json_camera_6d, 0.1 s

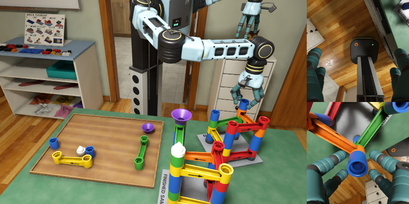R 365 -1 834, 0 84 55, -74 -37 56, 35, tips 18 -26 131, 19 26 131, -19 27 131, -19 -26 131. L 434 -322 971, -1 83 55, -64 42 -65, 112, tips 19 66 131, 19 -66 131, -19 -66 131, -19 66 131. Base. Camera 661, 1 -83 -55
{"right": {"position": [0.365, -0.001, 0.834], "rotation": [-0.671, 0.406, -0.621, -0.742, -0.371, 0.559], "gripper": 0.035, "thumb": [0.018, -0.026, 0.131], "index": [0.019, 0.026, 0.131], "middle": [-0.019, 0.027, 0.131], "ring": [-0.019, -0.026, 0.131]}, "left": {"position": [0.434, -0.322, 0.971], "rotation": [0.772, 0.357, -0.526, -0.635, 0.424, -0.645], "gripper": 0.112, "thumb": [0.019, 0.066, 0.131], "index": [0.019, -0.066, 0.131], "middle": [-0.019, -0.066, 0.131], "ring": [-0.019, 0.066, 0.131]}, "base": [0.000, 0.000, 0.000]}

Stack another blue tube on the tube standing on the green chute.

{"right": {"position": [0.348, -0.029, 0.815], "rotation": [-0.687, 0.398, -0.609, -0.727, -0.381, 0.571], "gripper": 0.026, "thumb": [0.018, -0.021, 0.130], "index": [0.019, 0.018, 0.130], "middle": [-0.019, 0.019, 0.129], "ring": [-0.019, -0.018, 0.129]}, "left": {"position": [0.434, -0.322, 0.971], "rotation": [0.772, 0.358, -0.525, -0.635, 0.424, -0.646], "gripper": 0.112, "thumb": [0.019, 0.066, 0.131], "index": [0.019, -0.066, 0.131], "middle": [-0.019, -0.066, 0.131], "ring": [-0.019, 0.066, 0.131]}, "base": [0.000, 0.000, 0.000]}
